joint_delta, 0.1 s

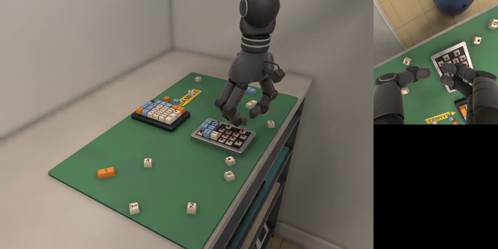R joints 106 38 -115 116 -71 4 76, 680 -184 52, 0 1 -100, 0 100 1, 20, tips 0 -22 159, 15 21 160, -15 21 160. Torso joints 696. Base. Camera 194 257 458, 73 -41 -55, -49 -87 -1

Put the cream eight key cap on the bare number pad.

R506545492501489498585501t500500501i500500500m500500500 T499 B500500500
